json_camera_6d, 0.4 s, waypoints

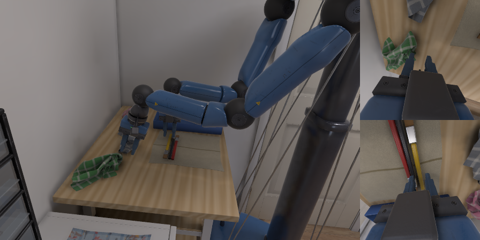R -48 62 1082, -8 90 44, -99 -11 5, 28. L -194 108 891, -31 85 42, 94 32 5, 31. Base. Camera 583, 6 -90 -44
{"right": {"position": [-0.048, 0.062, 1.082], "rotation": [-0.088, 0.431, -0.898, -0.993, -0.108, 0.046], "gripper": 0.028}, "left": {"position": [-0.194, 0.108, 0.891], "rotation": [0.096, -0.415, 0.905, 0.944, 0.325, 0.049], "gripper": 0.031}, "base": [0.000, 0.000, 0.000]}

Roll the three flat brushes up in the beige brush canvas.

{"right": {"position": [-0.082, 0.049, 1.109], "rotation": [-0.097, 0.435, -0.895, -0.993, -0.103, 0.057], "gripper": 0.028}, "left": {"position": [-0.116, 0.104, 0.976], "rotation": [0.098, -0.430, 0.897, 0.990, 0.133, -0.044], "gripper": 0.028}, "base": [0.000, 0.000, 0.000]}
